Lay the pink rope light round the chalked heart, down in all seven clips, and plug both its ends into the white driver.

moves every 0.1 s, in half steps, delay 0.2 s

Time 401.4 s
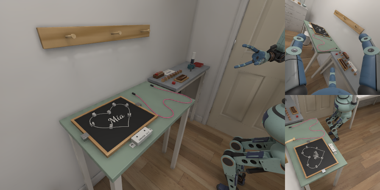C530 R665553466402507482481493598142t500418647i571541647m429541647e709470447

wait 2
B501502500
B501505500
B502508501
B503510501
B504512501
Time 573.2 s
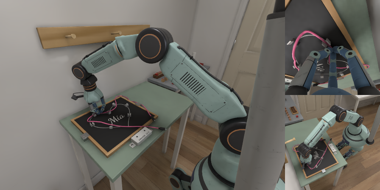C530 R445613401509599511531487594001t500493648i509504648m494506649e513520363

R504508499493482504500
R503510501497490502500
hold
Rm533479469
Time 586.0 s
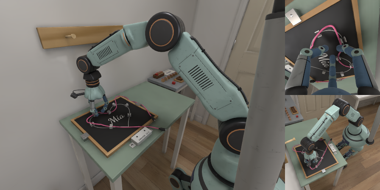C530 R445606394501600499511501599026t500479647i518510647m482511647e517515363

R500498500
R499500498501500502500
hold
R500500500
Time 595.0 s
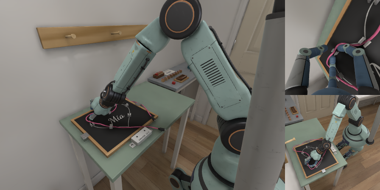C530 R441610397443570544549571450030t500477646i520512646m480512646e529501355

R495498503498498497500i499498500
R493504504501498494500
R493508504502500492500
R492510503503500491500
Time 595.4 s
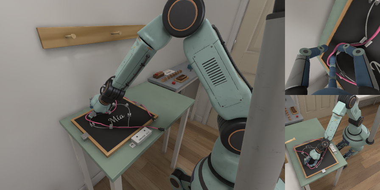C530 R440609397444572541550569448030t500477646i520512647m480512646e529501355

R492510503503500491500
R496508501503500493500
R497508499
R500508500502500499500
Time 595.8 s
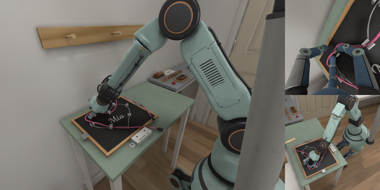C530 R439611398449574543555567450030t500477646i520511647m480512646e527502355

R500506500
Ri499499500
hold
hold
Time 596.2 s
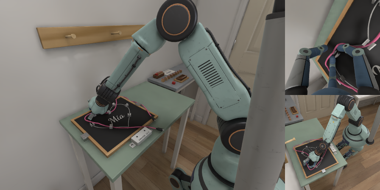C530 R439612398450574544555567450030t500477646i520511647m480511646e526503355

R503500498
R506500494
R509500492
R509500492i501501500
R511500491
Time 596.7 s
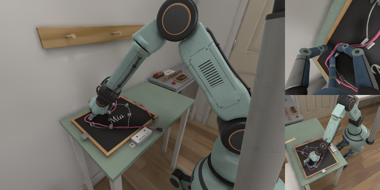C530 R439612397450574544555567450029t500477646i519510647m480511646e527502354

R512496490
R509484492
R505474497
R496474505
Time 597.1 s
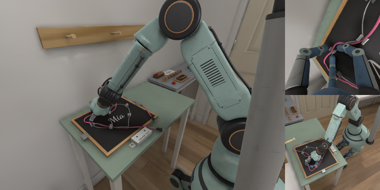C530 R442612395449574544555567450030t500477646i520511647m480511646e529501353

R489478509
R492488505
R497494502
hold
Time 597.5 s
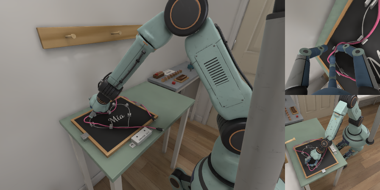C530 R441607396450574544555567450030t500477646i520511647m480511646e531499353

hold
R493508507
R487514513
R489516509
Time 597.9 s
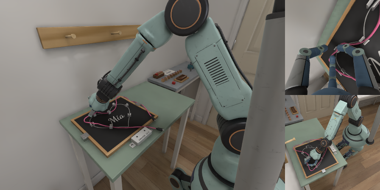C530 R440607396450574544555567450030t500477646i520511647m480511646e530500353

R494516506
R497516502
R498516501
R500516500
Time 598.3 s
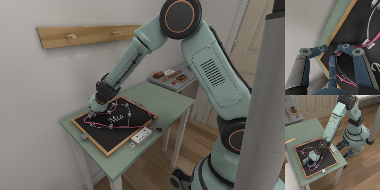C530 R439610398450574544555567450029t500477646i520510646m480511646e527502354

R502516499i500504501
Ri501505502m499502501
R499510498i502507502
Ri502509502
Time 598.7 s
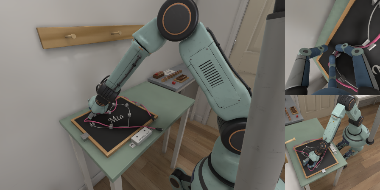C530 R439612398449574544555567450026t500477646i518506645m481509646e526503355

Ri503510503m498505502
R500504500i503511503
R500496500i503511503m497506502
R501486497i503511503m497506502
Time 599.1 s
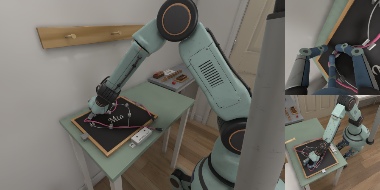C530 R439612398449574544555567450027t500477646i519508645m481509646e526503355

R505474492i503510502
R513462487m499502500
R527456480i501501500m501498499
R537460473i499494499m501497499
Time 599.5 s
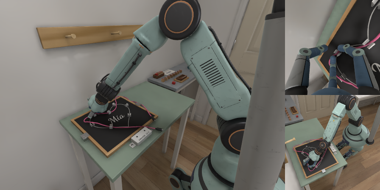C530 R439608397450574544555567450035t500477646i521518648m479515648e530500353

R526476481
R509492492i498495499
hold
hold
